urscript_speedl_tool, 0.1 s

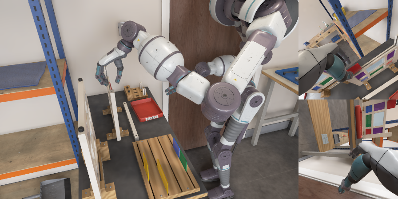R 160 794 1412, -45 69 57, -78 1 -62, 119, tips 21 -14 152, 30 130 154, 6 130 154. L -194 460 924, -2 100 3, 99 1 15, 31, tips 21 -32 153, 30 -84 155, 6 -84 155. Base. Camera 774, -2 53 85, 100 4 0

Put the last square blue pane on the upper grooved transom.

speedl(in_tool([0.000, 0.000, 0.000, 0.00, 0.00, 0.00]), a=5) # right
rq_move(0) # right
set_thumb([0.000, 0.000, 0.000]) # right
set_index([0.000, 0.000, 0.000]) # right
set_middle([0.000, 0.000, 0.000]) # right
speedl(in_tool([-0.118, 0.144, 0.013, 0.09, 0.08, -0.07]), a=5) # left
rq_move(188) # left
set_thumb([0.000, 0.000, 0.000]) # left
set_index([0.000, 0.000, 0.000]) # left
set_middle([0.000, 0.000, 0.000]) # left
set_base([0.000, 0.000, 0.00])
